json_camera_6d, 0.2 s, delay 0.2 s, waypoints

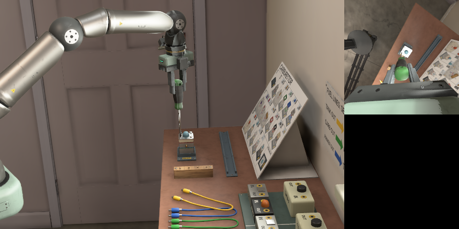R 18 -86 1910, 5 93 35, 82 -24 52, 32. Base. Camera 845, -5 -93 -35
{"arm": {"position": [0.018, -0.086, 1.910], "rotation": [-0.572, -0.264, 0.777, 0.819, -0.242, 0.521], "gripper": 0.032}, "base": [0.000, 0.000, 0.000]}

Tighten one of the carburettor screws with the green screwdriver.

{"arm": {"position": [0.019, -0.082, 1.911], "rotation": [0.007, -0.356, 0.935, 0.999, -0.047, -0.026], "gripper": 0.026}, "base": [0.000, 0.000, 0.000]}
